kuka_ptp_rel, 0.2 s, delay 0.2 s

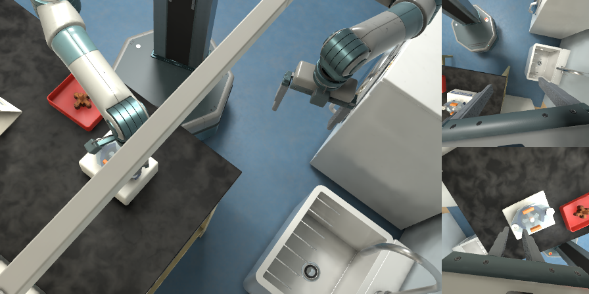R joints 88 -10 -90 45 -91 89 108, 707 132 174, 0 0 -100, -79 -61 0, 38. L joints 113 74 -95 107 -79 104 -146, 503 489 335, 0 0 -100, 0 100 0, 128. Torso joints 758. Camera 1070 331 1282, -40 0 -92, -30 94 13

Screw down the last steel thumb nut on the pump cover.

R: PTP_REL {A1 1.07, A2 0.08, A3 0.44, A4 0.14, A5 0.59, A6 0.92, A7 0.12}
R: GRIP(74.6)
